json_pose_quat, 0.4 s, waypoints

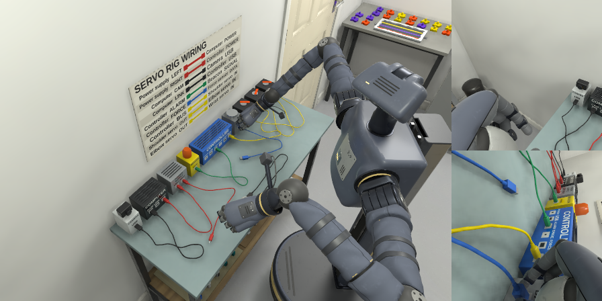R 459 -451 43, 47 -29 -83, 52 85 0, 3, tips 13 33 124, 16 57 126, 6 45 62, -10 43 56, -22 42 51. L 500 261 382, 22 -41 -88, -91 -42 -3, 9, tips 16 -30 124, 15 -64 125, 6 -43 74, -10 -40 66, -22 -39 59. Base. Camera 493 768 1172, 3 -68 -73, -100 -4 0
{"right": {"position": [0.459, -0.451, 0.043], "rotation": [0.277, 0.261, 0.921, -0.077], "gripper": 0.003, "thumb": [0.013, 0.033, 0.124], "index": [0.016, 0.057, 0.126], "middle": [0.006, 0.045, 0.062], "ring": [-0.010, 0.043, 0.056], "little": [-0.022, 0.042, 0.051]}, "left": {"position": [0.500, 0.261, 0.382], "rotation": [0.118, 0.816, -0.525, 0.211], "gripper": 0.009, "thumb": [0.016, -0.030, 0.124], "index": [0.015, -0.064, 0.125], "middle": [0.006, -0.043, 0.074], "ring": [-0.010, -0.040, 0.066], "little": [-0.022, -0.039, 0.059]}, "base": [0.000, 0.000, 0.000]}

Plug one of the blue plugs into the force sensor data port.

{"right": {"position": [0.459, -0.451, 0.044], "rotation": [0.277, 0.260, 0.922, -0.078], "gripper": 0.002, "thumb": [0.013, 0.031, 0.124], "index": [0.017, 0.058, 0.126], "little": [-0.021, 0.041, 0.051]}, "left": {"little": [-0.021, -0.039, 0.060]}}
